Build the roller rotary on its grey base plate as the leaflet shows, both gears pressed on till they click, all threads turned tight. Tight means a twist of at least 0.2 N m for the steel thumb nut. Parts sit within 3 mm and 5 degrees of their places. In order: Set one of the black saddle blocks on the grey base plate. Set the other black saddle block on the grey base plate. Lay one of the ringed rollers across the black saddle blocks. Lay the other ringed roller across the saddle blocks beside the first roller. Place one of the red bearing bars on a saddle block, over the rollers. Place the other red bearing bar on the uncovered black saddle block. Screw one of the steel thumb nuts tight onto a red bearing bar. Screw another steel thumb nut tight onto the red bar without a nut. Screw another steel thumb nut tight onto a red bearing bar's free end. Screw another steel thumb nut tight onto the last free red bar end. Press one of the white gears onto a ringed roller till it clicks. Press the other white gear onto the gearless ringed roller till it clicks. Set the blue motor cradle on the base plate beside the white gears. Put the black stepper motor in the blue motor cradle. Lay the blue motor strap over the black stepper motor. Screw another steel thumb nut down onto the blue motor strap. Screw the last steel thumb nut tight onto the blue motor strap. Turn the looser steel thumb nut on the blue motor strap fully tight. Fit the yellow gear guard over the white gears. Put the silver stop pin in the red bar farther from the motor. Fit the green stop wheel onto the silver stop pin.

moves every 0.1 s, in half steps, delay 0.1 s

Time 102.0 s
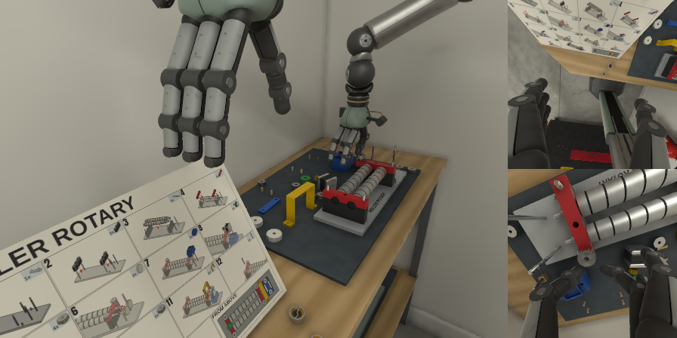C525 R569590461500600500420499440023t500478644i523580644m500518645r477579644e633481463 L496519319500600500555500583126t500576645i523426647m500426647r477426647e496428247

R532496454i500514492r500516490
R535498449i500512492m500502501r500512492e516496500
R538498480t500506499
R544498520i500505496r500504497
R518500538t500502500i500504497m500501500r500503497
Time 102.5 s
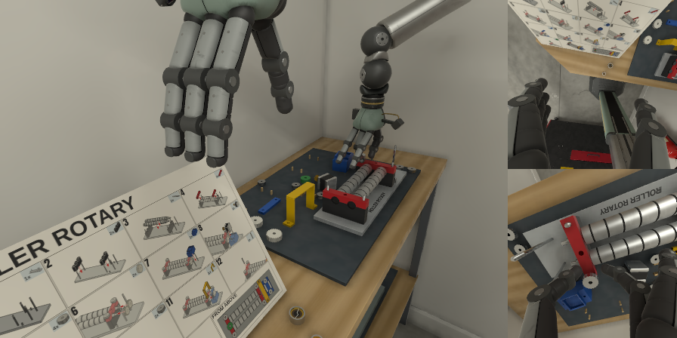C525 R578590455499600500420500440028t500476645i523597634m500521646r477598633e639479463 L496519318500600500555500583126t500576645i523426647m500426647r477426647e496428247

R485500540i500504497r500503497
R470498541r500502498
R467498546r500505496
R463500514m500492499
R456498476i500500499
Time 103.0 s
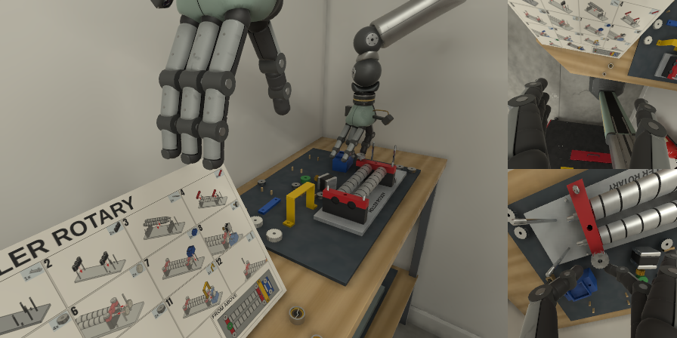C525 R574590465500600499420499440030t500477645i523602630m500524647r477598633e637479463 L495519319500600500555500583126t500576645i523426647m500426647r477426647e496428247

R485498457t500499500i500501499m500499500r500503497
R520496456r500502498
R534498455i500504496e521494500
R534500451t500504499i500503497r500503497
R538498482t500507499
